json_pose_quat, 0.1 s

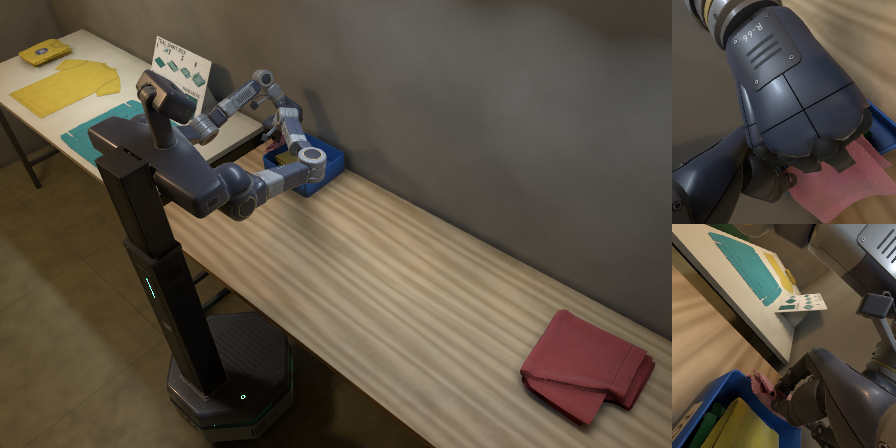R 578 175 960, 28 15 -95, 3 99 17, 4, tips 16 31 125, 21 51 126, 7 51 127, -12 48 122, -28 49 109. L 667 173 960, 23 19 -96, -11 98 16, 3, tips 16 -32 125, 21 -50 126, 4 -50 126, -13 -47 121, -27 -49 109. Base. Camera -627 -1323 2305, 51 51 -69, 66 -75 -6
{"right": {"position": [0.578, 0.175, 0.960], "rotation": [0.142, 0.025, 0.986, 0.081], "gripper": 0.004, "thumb": [0.016, 0.031, 0.125], "index": [0.021, 0.051, 0.126], "middle": [0.007, 0.051, 0.127], "ring": [-0.012, 0.048, 0.122], "little": [-0.028, 0.049, 0.109]}, "left": {"position": [0.667, 0.173, 0.960], "rotation": [0.120, -0.046, 0.988, 0.088], "gripper": 0.003, "thumb": [0.016, -0.032, 0.125], "index": [0.021, -0.050, 0.126], "middle": [0.004, -0.050, 0.126], "ring": [-0.013, -0.047, 0.121], "little": [-0.027, -0.049, 0.109]}, "base": [0.000, 0.000, 0.000]}

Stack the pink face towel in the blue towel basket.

{"right": {"position": [0.578, 0.154, 0.952], "rotation": [0.141, 0.027, 0.985, 0.095], "gripper": 0.000, "thumb": [0.019, 0.068, 0.109], "index": [0.019, 0.031, 0.117], "middle": [0.005, 0.039, 0.120], "ring": [-0.012, 0.047, 0.122], "little": [-0.028, 0.050, 0.109]}, "left": {"position": [0.668, 0.153, 0.953], "rotation": [0.122, -0.045, 0.986, 0.101], "gripper": 0.000, "thumb": [0.019, -0.067, 0.110], "index": [0.019, -0.032, 0.117], "middle": [0.005, -0.038, 0.120]}}
